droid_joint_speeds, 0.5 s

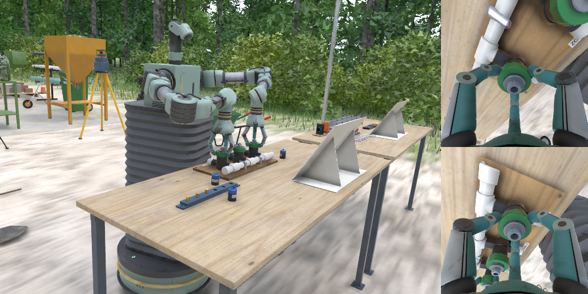R joints 75 44 -81 130 -139 118 70, 377 -176 90, 0 0 -100, -90 43 0, 53, tips 0 -34 146, 30 17 146, -29 19 146. L joints 99 23 -110 110 -113 85 -73, 447 74 90, 0 0 -100, -69 -73 0, 53, tips 0 34 146, 29 -18 146, -30 -17 146. Torso joints 348. Base. Camera 922 -1572 484, -36 90 -24, 92 38 6

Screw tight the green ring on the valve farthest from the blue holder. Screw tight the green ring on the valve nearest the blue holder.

[-0.22, -0.03, 0.28, 0.00, -0.23, 0.31, 1.28, 0.73, 0.000, 0.003, -0.001, -0.009, 0.006, -0.003, 0.000, -0.006, -0.001, 0.10, -0.04, -0.14, 0.00, 0.13, -0.17, -1.47, 0.73, 0.000, 0.003, 0.002, 0.008, 0.004, 0.002, 0.000, -0.012, 0.002, 0.000, 0.000, 0.000, 0.000]
